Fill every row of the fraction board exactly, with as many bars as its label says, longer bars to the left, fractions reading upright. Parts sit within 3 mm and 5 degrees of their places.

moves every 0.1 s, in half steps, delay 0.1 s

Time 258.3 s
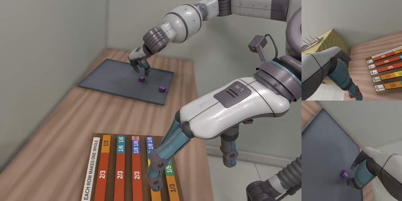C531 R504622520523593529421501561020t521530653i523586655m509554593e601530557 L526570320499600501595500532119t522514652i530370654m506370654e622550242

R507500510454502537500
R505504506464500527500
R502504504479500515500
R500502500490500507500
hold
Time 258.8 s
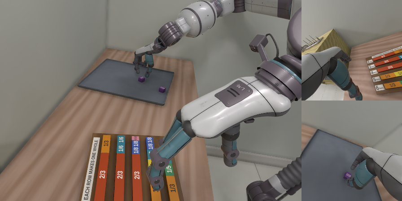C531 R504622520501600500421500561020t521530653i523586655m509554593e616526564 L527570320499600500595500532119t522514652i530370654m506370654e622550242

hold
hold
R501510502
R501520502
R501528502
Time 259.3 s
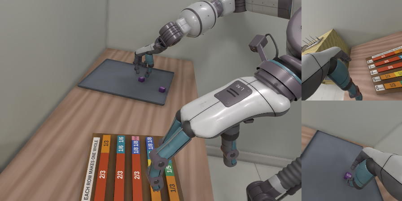C531 R504624520500600500421501561020t521530653i523586655m509554593e616527564 L527570320499600500595500532119t522514652i530370654m506370654e622550242

R500524500t500502500i500498500
R499518498t500505500i500495500
R500510500t500505500i500495500
R500506500t500504500i500495500
R501504502i500497499
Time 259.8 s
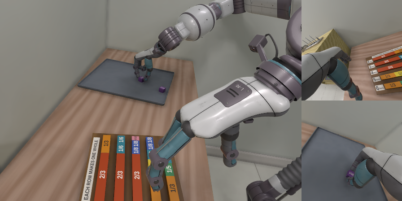C531 R504628520500600499421501561012t522535653i523581655m509554593e615528564 L526570320499600500595500532119t522514652i530370654m506370654e622550242

Rt501509498i502490498m500500498
Rt500502500i500499500m499500500
R500500500t500503499i500497499
Rt500509498i501491498m500500497
Rt501512497i502489497
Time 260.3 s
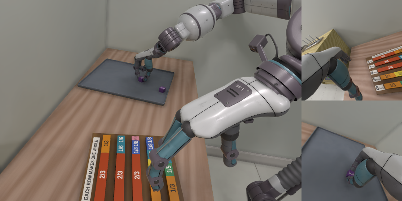C531 R504629520500600499421501561009t522537653i523578654m508554592e614528564 L526570320499600500595500532119t522514652i530370654m506370654e622550242

R500494500t501510497i502491497m500500496
R500480500t501509498i501491498m500500496
R501462493500498500500t501508498i501492498m500500496
R504448478500496500500t501509498i501491498m500500496
R509448455500492500500t501508498i501492498m500500496
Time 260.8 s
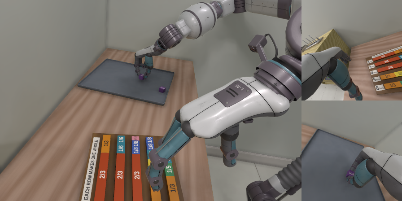C531 R505622519500600499420500560008t522537653i524578655m509555585e616526564 L526570320499600500595500532119t522514652i530370654m506370654e622550242

R511454434500488500500t501507499i501493499m500500496e492490497
R514468414500486500500t501505499i501494499m500500496
R518482399501484502500i501495498m500501497
R521498391501482502500t501503500i500497499m500501500
R520500389501482502500t501502499i500498499m500500502
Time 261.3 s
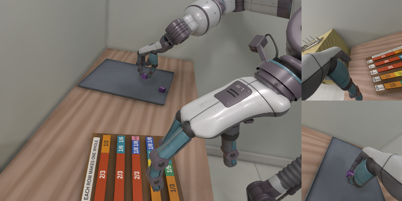C531 R509615498499600500413499550010t522537653i524578655m509555580e612527563 L526570320500600500595500532119t522514652i530370654m506370654e622550242

R521502388500482500500m500499504e451514478
R521500388501482502500t500502499m500499504e447514475
R520500389502480504500t500504499i500496499m500500503e445516472
R521500388502480504500t500508498i501493498m500500501e443520468
R521500388502482504500t501512498i502489497m500501498
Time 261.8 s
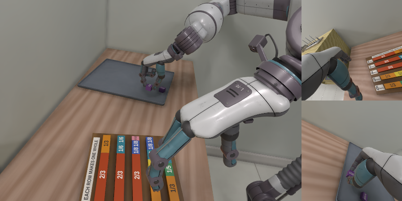C531 R514615470496600501407496535009t522537653i523578654m509555585e599531556 L526570320499600500595501532119t522514652i530370654m506370654e622550242

R521502388500482504500i502489497m500500497
R521502388500480504500i501488497m500500496
R521500388500480504500t501509498i501490498m500500497e437524451
R521500388501482506500t501507498i501492498m500501497e432522445
R520500389501482506500t501505499i501494499e432524441
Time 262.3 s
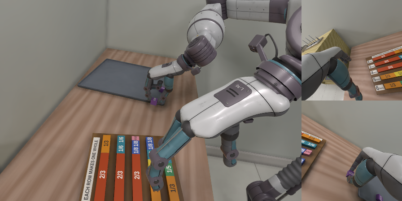C531 R519615442491600501402491520009t522537653i523578655m509555580e583538545 L526570320499600500595501532119t522514652i530370654m506370654e622550242

R522504390501482506500t501503499i501496499m500501500e435532439
R522500390499480507500i500497499m500499503e439530433
R524500389500480509500t500502499i500498499m500499504e439530430
R524500389498482510500t500501500i500499500m500499505e441532424
R522506394498482510500t500502500i500498500m500500505e447534424
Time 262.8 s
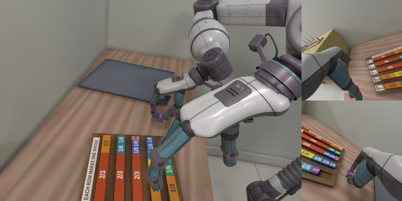C531 R525615414484599500401484504010t522536653i523579655m509555583e567545527 L526570320499600500595500532119t522514652i530370654m506370654e622550242

R519514405500484509500t501505499i501495499m500500502e455532429
R513520424499486507500m500500499e467530440
R511524443498490505500t500504499m500500499e477528455
R508520467t500503499i500497499e488520472
R503510485t500502500m500500502
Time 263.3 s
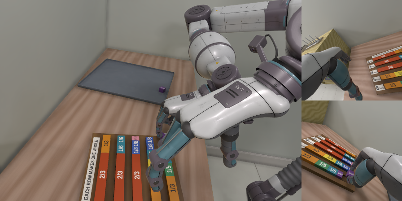C531 R528620396479598498402479494009t522536653i524578655m509555584e559552514 L526570320500600500595500532119t522514652i530370654m506370654e622550242

Ri500498500m500500503
Rt500504499i500497499
Rt500504499m500500501
R500500500t500502499i500497499
R501508502501498502500t500502500m500500501
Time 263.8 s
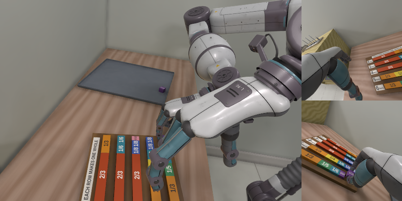C531 R528620396479598497402479494010t522536653i523578655m509555587e559553513 L526570320499600500595500532119t522514652i530370654m506370654e622550242

R501516502499500503500t500504499i500495499
R501522502t501507499i501494499m500500498
R500518500t501506499m500500496
R500516500t500505499i500496499
R500512500t500503499i500497499
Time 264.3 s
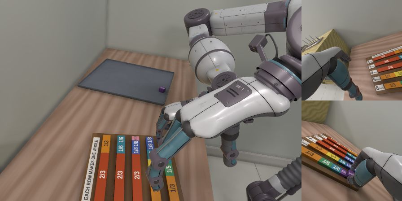C531 R528624396478597497403478494009t522537653i523578655m509555584e560555513 L526570320499600500595500532119t522514652i530370654m506370654e622550242

R502508499m500500501
R503502496t500502500i500498500m500500502
R503502496502500499500m500500503
R501502497502500495500m500500503
R496502497501500488500m500500503e493486499
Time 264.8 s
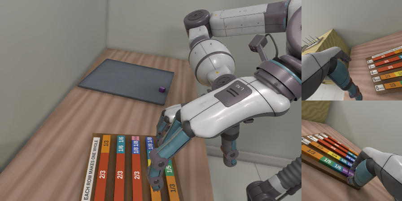C531 R529625396479598498402479494010t521536654i523579655m509554587e560556513 L526570320499600500595500532119t522514652i530370654m506370654e622550242

R493504499501500479500t500501500i500498500
R490504498502500477500i500499500m500500499
R490504498503500479500t500499500i500500499m500500498
R495502498500500487500i500501500
Rt500499500i500501500
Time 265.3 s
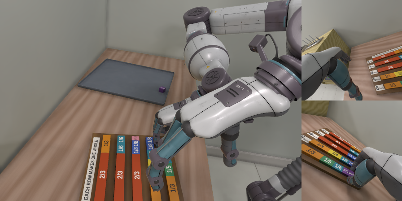C531 R527626395495600499400495494011t521535654i523579655m509554587e558553512 L526570320499600500595500532119t522514652i530370654m506370654e622550242

Rt501499500i500502500
Rt500496500i499503500
Ri499505500m500500501
Rt500498500i500503500m500500503
Rm500499504
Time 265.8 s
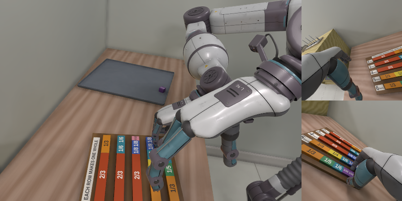C531 R528626395495600498400495494017t521532654i523584655m509554588e558553512 L526570320499600500595500532119t522514652i530370654m506370654e622550242

R498494501m500500503
R498480501m499500502
R495464507500498500500m499501502e498474510
R489450519500494500500t500501500e505460527
R480452540500490500500t500498499i499502499e518454549
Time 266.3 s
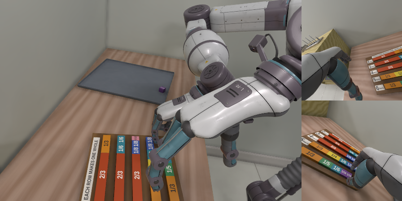C531 R527620397495600498400495492017t521532654i523584655m508554592e558548515 L526570320499600500595500532119t522514652i530370654m506370654e622550242

R468464561500484500500m500500501e538456570
R461482578502480499500t500498500e553458585
R460492592500476500500e567456592
R463500600499476498500
R465498603499474498500
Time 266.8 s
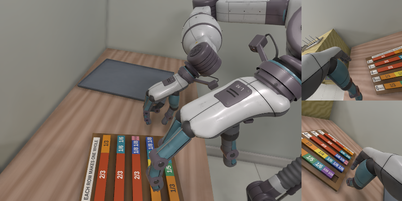C531 R518615416496600498403495475020t521530653i522586654m508554593e571538535 L526570320499600500595500532119t522514652i530370654m506370654e622550242

R471500602499474498500
R478500603500474500500e582462573
R485500602500476500500e580464565
R491498601500476500500e579464558
R498502602499474498500e577470550
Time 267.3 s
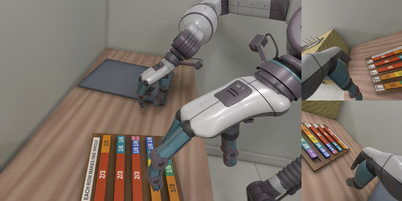C531 R513615441497600498411496455020t521530653i522586654m508554593e591529552 L526570320499600500595500532119t522514652i530370654m506370654e622550242

R503500602499474498500
R510500603501474497500
R516500602501474497500
R523500603501474497500
R529500602501474497500
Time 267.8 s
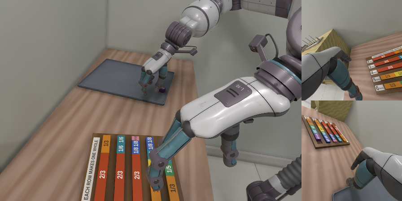C531 R516615467498600498423497436020t521530653i522586654m508554593e611524563 L526570320499600500595500532119t522514652i530370654m506370654e622550242

R536504601501474497500
R540512601504474498500
R545522596504474498500
R545526587503476496500
R539528572501482497500
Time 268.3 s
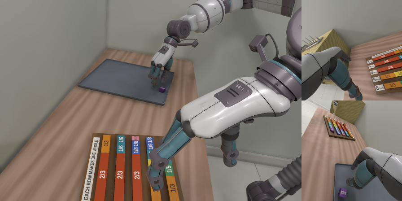C531 R525618491499600499439499421020t521530653i522586654m508554593e629521568 L526570320499600500595500532119t522514652i530370654m506370654e622550242

R532526553501486497500
R521520532
R509510513502496499500
hold
hold
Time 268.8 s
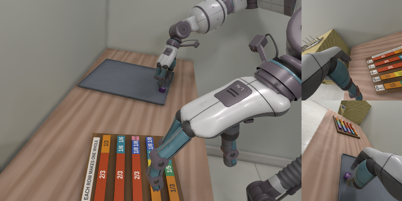C531 R530622499500600500444500417020t521530653i522586654m508554593e633521569 L526570320499600500595500532119t522514652i530370654m506370654e622550242

R500500500
R500502500
R500512500
R502522499
R502526499
R500524500t500503500
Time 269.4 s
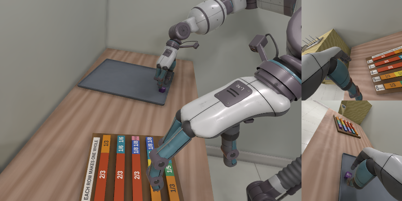C531 R530625499500600500444500417020t521530653i522586654m508554593e632521569 L526570320499600500595500532119t522514652i530370654m506370654e622550242

R500518500t500506500i500496501
R500512500t500506500
R500506500i501495500
Rt500502499i501496499
R500502500t500507498i501491498m500500498
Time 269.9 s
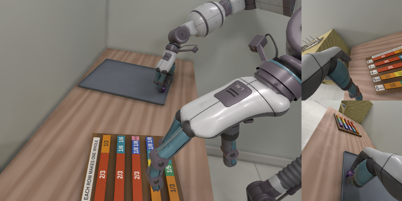C531 R530628499500600500444500417011t521536653i523582655m508554593e630522569 L526570320499600500595500532119t522514652i530370654m506370654e622550242

Rt500501500i500498500m501500500
Rt501506499i501494499m500500499
Rt502512497i502489497m500500496
Rt502513496i502488496
R500492500t501509498i501490498m500500496
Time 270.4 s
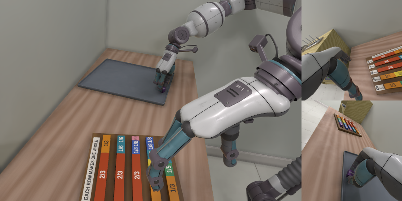C531 R530629499500600500444500417008t522538653i524579655m509554589e630522569 L526570320499600500595500532119t522514652i530370654m506370654e622550242

R500480500t501508498i501492498m500500496
R499462494500496500500m500500496
R499450480500488500500t501507499i501493498m500500496
R499446462499476498500t500505499i500495499m500500496
R498454443501464497500t500504499i500496499
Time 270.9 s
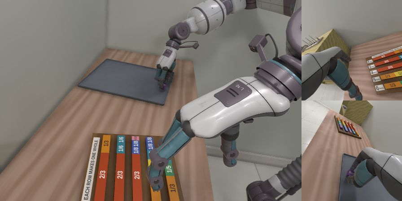C531 R530621496500600500448500414008t521538653i524578655m509555583e631521569 L527570320499600500595500532119t522514652i530370654m506370654e622550242

R497468428502452499500t501504499i500497499
R496484412502444499500t501502499i501498499m500500501e418506479
R497496405502438499500t501502500i500498500m500500503
R495498402502436499500t500504499i500496499m500500504
R496500401504434498500t501507498i501493498m500500502
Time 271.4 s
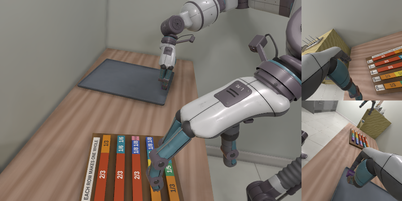C531 R529615477500600501491501400009t522537653i523580655m509554583e611523563 L526570320499600500595500532119t522514652i530370654m506370654e622550242

R496502403504436498500m500501498e388508447
R497500403504438500500t501506499i501494499m500500497e389506440
R496500403504438500500t501508498i501492498m500500496e389506431
R497498403505438502500t501511498i501489498m500501497e393506427
R497500403504436503500t501509498i501491498e396508420
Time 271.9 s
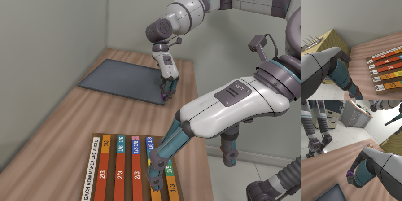C531 R529615453498600504544505410008t522538653i524579655m509555581e584525547 L526570320499600500595501532119t522514652i530370654m506370654e622550242

R498502404505438504500t501508498i501492498m500501499e400506414
R498498404505438504500t500505499i501494498m500500499e404502408
R500500403507438505500t500504499i500496499m500499500e407502401
R498498404505438506500t500503499i500497499m500499502e414502398
R498500404504438507500t500502500i500498500m500499504e422500396
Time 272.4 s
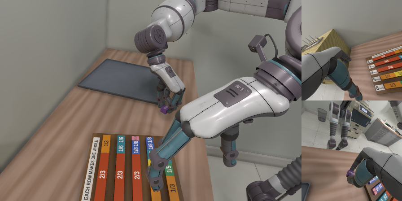C531 R528615429491599506584510447009t521538653i523579655m509555579e560526524 L526570320499600500595500532119t522514652i530370654m506370654e622550242

R499500406504438507500t500501500m500499505e430498394
R501506410503440510500t500502500m500500505e438498397
R501516419503446510500i500498499m500500504e450504406
R501524436502456508500t500501499i500499499m500500503e462510421
R499524453501468506500m500500503e474510441
